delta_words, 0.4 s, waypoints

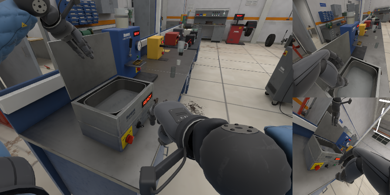R 33 256 247, -10 91 41, -22 -42 88, 31, tips 15 27 125, 26 74 125, 6 75 125, -15 75 121. L -223 135 541, 44 87 21, 44 -1 -90, 40, tips 16 -18 124, 26 -75 124, 6 -75 125, -15 -75 121. Head 36 32. Camera 566, 0 53 85, 100 0 0

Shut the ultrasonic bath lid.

R right 0t500499500i500500500m500500500r500500500 L left 18 up 48 away 40 tipnear 5 ccw 20 tipright 14 close 1t500500500i500500500m500500500r500500500 E500500
